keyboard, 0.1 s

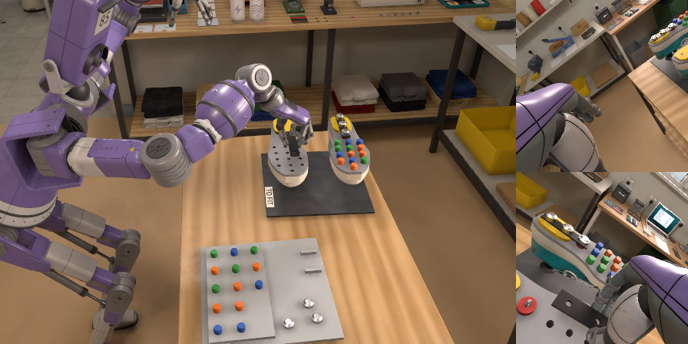R 86 720 1084, 0 100 0, 100 0 5, 19, tips 16 27 125, 24 61 125, 7 61 125, -10 42 56. L -223 554 1521, 0 100 0, -100 0 -10, 96, tips 15 12 123, 21 -106 124, 4 -106 125, -13 -107 122. Base. Camera 911, -1 60 80, 100 1 0

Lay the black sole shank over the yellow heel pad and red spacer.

R> a3 r1 w23 x15
